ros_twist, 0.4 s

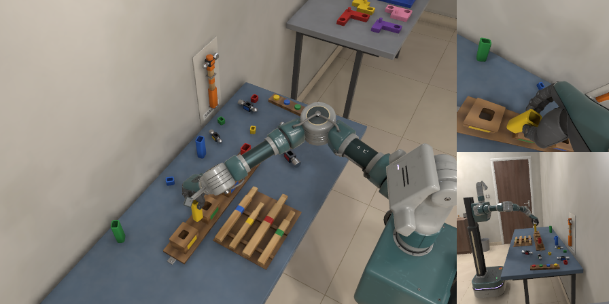R 661 6 170, 0 3 -100, 98 -19 -1, 19, tips 15 30 124, 23 64 126, 6 64 126, -10 43 56, -22 42 51. Base. Camera 90 587 1304, 40 -54 -74, -83 -55 -4

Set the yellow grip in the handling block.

twist: {linear: {x: 0.042, y: 0.142, z: -0.022}, angular: {x: 0.00, y: 0.02, z: 0.47}}
gripper: {position: 0.005}
thumb: {thumb_x: 0.000, thumb_y: 0.000, thumb_z: 0.000}
index: {index_x: 0.000, index_y: 0.000, index_z: 0.000}
middle: {middle_x: 0.000, middle_y: 0.000, middle_z: 0.000}
ring: {ring_x: 0.000, ring_y: 0.000, ring_z: 0.000}
little: {little_x: 0.000, little_y: 0.000, little_z: 0.000}
cmd_vel: {linear: {x: 0.000, y: 0.000}, angular: {z: 0.000}}
